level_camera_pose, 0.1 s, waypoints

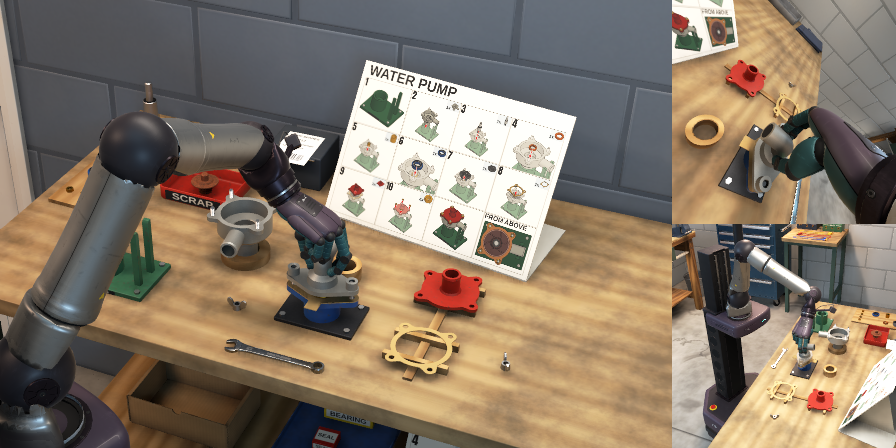R -5 1080 1495, 3 100 -3, 92 -4 -39, 23, tips 15 28 124, 24 65 125, 6 66 125, -10 42 56, -22 42 51. Base. Camera 1187, 1 56 83, 100 -2 0
R499770624503600497592496461023t500500500i500500500m500500500r500500500l500500500 B500500500

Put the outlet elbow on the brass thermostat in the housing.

R499772624503600497592496461008t502520494i498490497m500491497r500499501l501499501
